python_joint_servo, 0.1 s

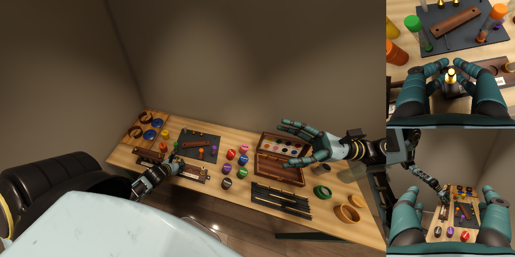R joints 33 38 -23 89 128 -89 8, 446 -113 410, -26 96 -12, 95 28 15, 112, tips 19 -66 131, 19 66 131, -19 66 131, -19 -66 131. L joints -39 15 -4 117 -5 -33 110, 363 257 59, 70 0 -72, 0 -100 0, 6, tips 19 12 129, 19 -10 129, -19 -17 131, -19 17 131. Torso joints 913. Base. Camera 120 35 748, 56 30 -78, 47 -88 0
right.servo_j([0.575, 0.664, -0.400, 1.552, 2.241, -1.559, 0.146])
right.gripper.move(0.112)
right.move_thumb(0.019, -0.066, 0.131)
right.move_index(0.019, 0.066, 0.131)
right.move_middle(-0.019, 0.066, 0.131)
right.move_ring(-0.019, -0.066, 0.131)
left.servo_j([-0.685, 0.268, -0.074, 2.034, -0.083, -0.574, 1.917])
left.gripper.move(0.006)
left.move_thumb(0.019, 0.012, 0.129)
left.move_index(0.019, -0.010, 0.129)
left.move_middle(-0.019, -0.017, 0.131)
left.move_ring(-0.019, 0.017, 0.131)
torso.move(0.913)
base.move(0.000, 0.000, 0.000)

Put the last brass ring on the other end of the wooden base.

left.servo_j([-0.665, 0.255, -0.079, 1.972, -0.090, -0.535, 1.914])
left.move_thumb(0.019, 0.011, 0.129)
left.move_middle(-0.019, -0.010, 0.128)
left.move_ring(-0.019, 0.010, 0.128)
